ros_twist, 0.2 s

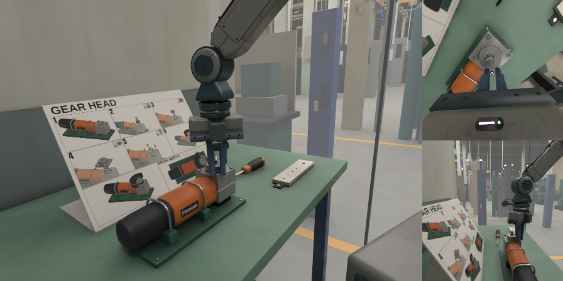R 453 256 104, 0 1 -100, -42 -91 -1, 12. Base. Camera -10 522 313, 85 -47 -25, -49 -87 -6

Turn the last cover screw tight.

twist: {linear: {x: 0.010, y: 0.080, z: 0.004}, angular: {x: -0.01, y: 0.01, z: -0.05}}
gripper: {position: 0.012}
cmd_vel: {linear: {x: -0.002, y: 0.000}, angular: {z: -0.04}}
